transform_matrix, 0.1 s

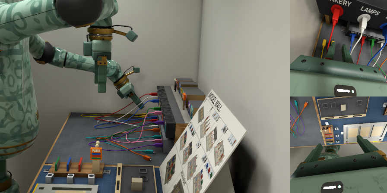R 325 -177 299, 0 0 -100, 0 -100 0, 110. L 563 489 64, 64 -8 -76, -14 -99 -1, 22. Base. Camera 222 -1349 539, 19 96 -23, 98 -18 3
right matrix: 1.000 0.000 -0.002 0.325 0.000 -1.000 0.000 -0.177 -0.002 0.000 -1.000 0.299; gripper: 0.110
left matrix: 0.753 -0.138 0.643 0.563 -0.113 -0.990 -0.081 0.489 0.648 -0.012 -0.762 0.064; gripper: 0.022
base: 0.000 0.000 0.000

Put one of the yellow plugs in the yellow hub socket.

right matrix: 1.000 0.000 -0.001 0.325 0.000 -1.000 0.000 -0.177 -0.001 0.000 -1.000 0.299
left matrix: 0.753 -0.138 0.643 0.565 -0.113 -0.990 -0.081 0.489 0.648 -0.012 -0.762 0.054; gripper: 0.019
